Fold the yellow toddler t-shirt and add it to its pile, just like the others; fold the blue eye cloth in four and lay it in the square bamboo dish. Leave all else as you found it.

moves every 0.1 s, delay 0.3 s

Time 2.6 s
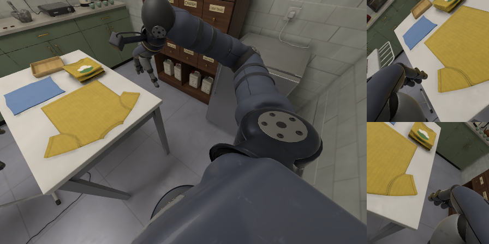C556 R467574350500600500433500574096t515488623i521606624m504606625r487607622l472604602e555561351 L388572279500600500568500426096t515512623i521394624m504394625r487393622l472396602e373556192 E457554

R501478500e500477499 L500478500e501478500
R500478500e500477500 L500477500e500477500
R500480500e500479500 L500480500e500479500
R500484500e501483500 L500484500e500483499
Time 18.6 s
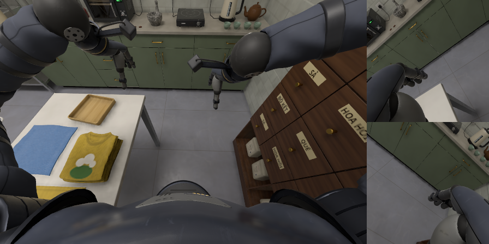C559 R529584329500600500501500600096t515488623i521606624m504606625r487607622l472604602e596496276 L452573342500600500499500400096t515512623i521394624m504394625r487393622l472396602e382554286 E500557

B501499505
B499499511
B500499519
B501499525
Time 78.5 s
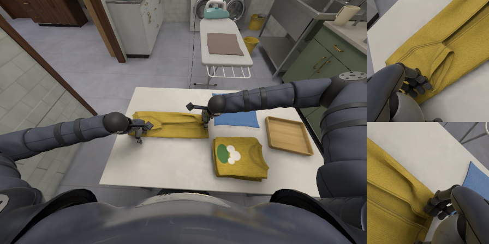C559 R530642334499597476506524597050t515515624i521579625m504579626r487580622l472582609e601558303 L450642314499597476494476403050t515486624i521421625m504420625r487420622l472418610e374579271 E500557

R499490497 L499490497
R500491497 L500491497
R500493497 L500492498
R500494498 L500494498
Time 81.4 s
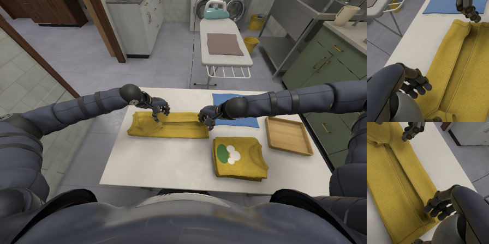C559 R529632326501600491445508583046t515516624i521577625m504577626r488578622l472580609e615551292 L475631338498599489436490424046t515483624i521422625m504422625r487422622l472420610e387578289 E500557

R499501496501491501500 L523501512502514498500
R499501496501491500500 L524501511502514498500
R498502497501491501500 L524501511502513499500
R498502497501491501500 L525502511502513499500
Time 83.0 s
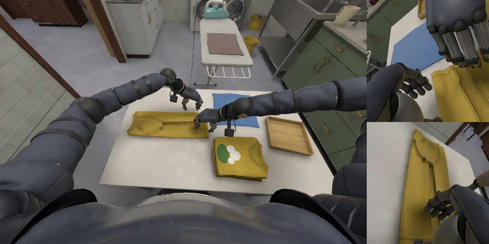C559 R527635322498600500408498539046t515516624i521577625m504577625r488578622l472580609e615547291 L513634353502600500400502495047t515484625i521422625m504422625r487422622l472420610e424583309 E500557

R500504500 L511505499501502500500
R500505500 L509506499
R499505500 L508506499500502500500
R499504500 L508505499
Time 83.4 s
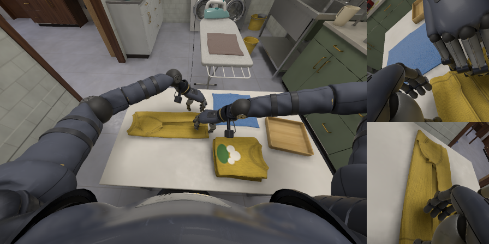C559 R526637321498600501407498537046t515516624i521577625m504577625r488578622l472580609e616550291 L519636353502600500400502500047t515484625i521422625m504422625r487422622l472420610e430584310 E500557

R499504500 L508505499500501500500
R499504500 L507505499500501500500
R499504500 L506505499500502500500
R500503500501500501500 L505504499
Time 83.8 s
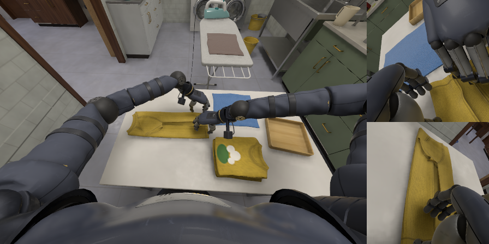C559 R526639321498600500407498537046t515516624i521577625m504577625r488578622l472580609e615552292 L523639353502600500400502503047t515484625i521422625m504422625r487422622l472420610e434585310 E500557

R500503500 L504504499
R500503500 L503503499500501500500
L503503499
R500501500
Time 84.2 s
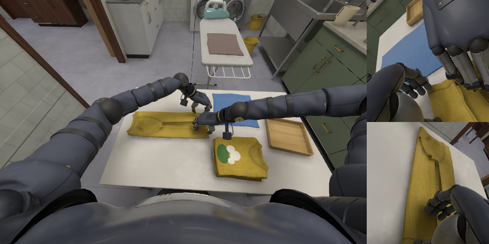C559 R526641322497600501407497537046t515516624i521577625m504577625r488578622l472580609e615553292 L525641352502600500400502505047t515484625i521422625m504422625r487422622l472420610e437586310 E500557

hold
hold
hold
R500501500 L500501500
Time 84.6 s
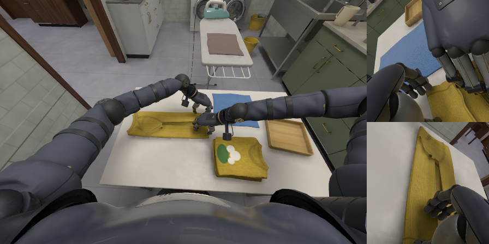C559 R526642322497600501407497536046t515516624i521577625m504577625r488578622l472580609e615554292 L527642352502600500400502506047t515484625i521422625m504422625r487422622l472420610e438586310 E500557

R499503500 L500503500
R499504500 L500505500
R499505500500500499500 L500505500
R499506500 L500505500
R499507500 L500506500
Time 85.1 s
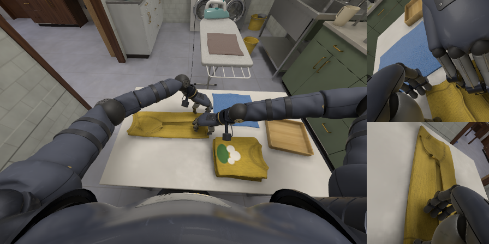C559 R526643322497600501407497537046t515516624i521577625m504577625r488578622l472580609e615555292 L527643352502600500400502506047t515484625i521422625m504422625r487422622l472420610e439587310 E500557

R500506500 L500506500
R500505500 L500506500
R499505500 L499505500
R499504500 L499504500
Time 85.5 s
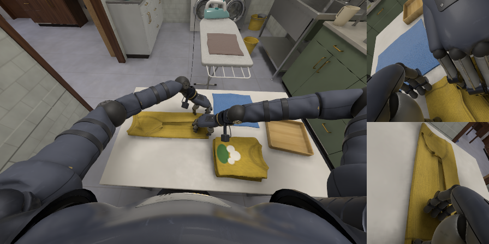C559 R525646322498600501407498537046t515516624i521577625m504577625r488578622l472580609e614557293 L527646352502600500400502506047t515484625i521422625m504422625r487422622l472420610e439588309 E500557

hold
hold
hold
Rt500503500i500498500m500499500r500493500l500493500 L499502500500500499500t500497500i500501500r500506500l500506500
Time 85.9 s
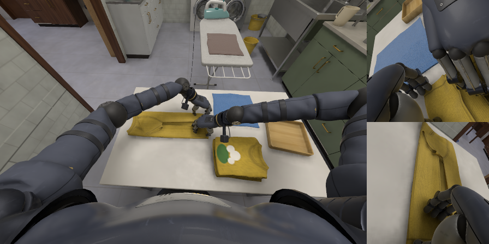C559 R525647322498600501407498537047t515516624i521577625m504577625r488578622l472580609e614558293 L527647352502600500400502506047t515484624i521422625m504422625r487422622l472420610e440589309 E500557

R499502501t501509499i500495499m500497499 L498502500t501490499i500505500m500502500
R498502501t501518497i500491499m500495499 L497502501t501481497i500509499m500505499
R498502501t502526494i500487498m500492499r500497500l500497500 Lt502473493i500515497m500508498r500503500l500502500
Rt502522494i500488498m500492499r500496500l500497500 L498501500t502477493i500514497m500509498r500504500l500504500
R499501501t501513497i500490498m500493499r500494500l500494500 Lt501488496m500507499r500506500l500506500
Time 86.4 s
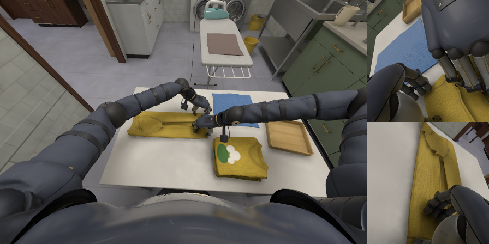C559 R525647322498600501407498537039t515520624i521573625m504575625r488572622l472574609e614558293 L526647352503600500400503506039t515479624i521425625m504424625r487427622l472425610e439589309 E500557

R499500500t500501501i500495500m500495500r500494500l501493500 L498500500t500499500i500503500m500504500r500506500l500506500
R498500500t499496502i500498500r500494500l501494500 Lt499503502i500502501m500502501r500505500l500505500
Rt499495502i500499500r500495500l500495500 L498501500t499505503i500501501r500504500
R499501501t500495502 L498501500m500502501r500503500l501503499
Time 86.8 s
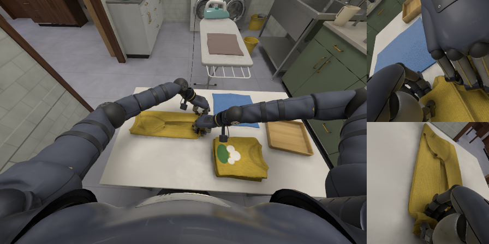C559 R524647322498600501407497537007t516542619i521562624m504566624r488566622l472569609e613559293 L525647352503600500400503506007t517457619i521437623m504433623r487432622l472431610e438589309 E500557

R498500501t500495502i500501501m500500501r500499500l500499500 L498501501i500501500r500503500l501503499
Rt499492502i500505501m500502501r500502500l500503500 L498501501i500502500m500502500r500503500l500503500
R498501501t500498501i500502501m500501501r500499500l500499500 L498501500t500499500m500502500
Rt500505500i500498500m500499500 L497501500t500497500i500503500m500502500l500502500
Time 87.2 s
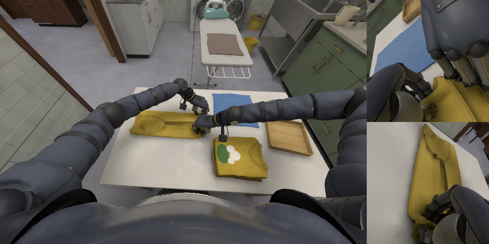C559 R524647323498600501407497537010t516537622i521561624m504563624r488561622l472563609e613559294 L525647352503600500400503506011t516462622i521437624m504435625r487437622l473436609e438590309 E500557

R499501501t501512497i500494499m500497499 Lt501492497i500506498m500504499r500501500
R499501501t502518493i499490497m500495498r500499500 L498501500t501489497i499508498m500505499r500502500l500502500
R498501501t502516493i499491497m500494498r500498500l500498500 L498501500t501489496i499508498
Rt502515494i499490497 L498501500t501486494i499509497m501505498
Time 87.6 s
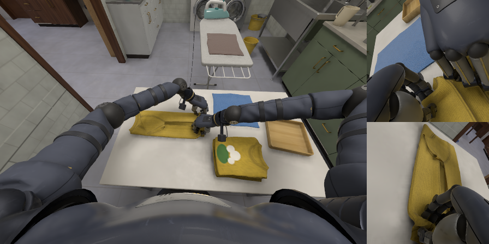C559 R523647323498600501407497537012t515536623i521562625m504564625r488560622l472562609e612559294 L524647352503600500400503506008t516461622i521439625m504437625r487440622l472438609e437590309 E500557

R498500500t502517493i500489496m501495499 L498501500t502483493i500512496m501506498r500502500l500502500
Rt503518492i500488496m501494498r500499500 L498501500t502482492
R498501501t503519491i500487495m501493498r500498500l500499500 L498501500t502481491i500513495m500506498
R498501501l500498500 L498501500t502480490i499514495m500507497r500501500l500501500
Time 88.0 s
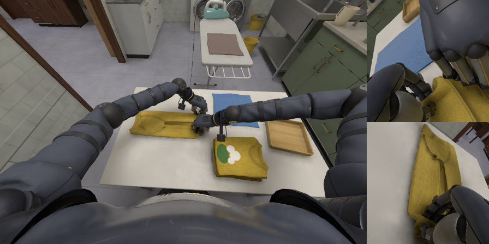C559 R522647323498600501407497537003t515542621i520560624m504561624r488559622l472560609e612559295 L523647352503600500400503506004t516459622i520440624m504440624r487442622l472440609e437590309 E500557

Ri499486495 L498501500r500501500
R499500501t502520491m500493497r500499500 L498501501l500501500
Li499515495r500501500
R499501501r500499500 Lt502480491m500507498
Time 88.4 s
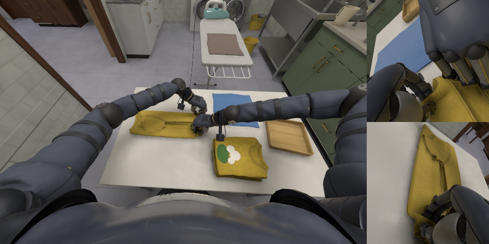C559 R522647323498600501407497537002t516543621i522560625m505560625r488557622l472559609e611559295 L523647352503600500400503506003t516458622i521440625m504440624r487444622l472442609e436590309 E500557

Rm500492497l500499500 L499501500
R500501500i499485494r500499500 Lt502479490m500508497r500501500l500501500
Rt502520490 Li499516494
Lt503478490r500501500l500501500
Lm501508497
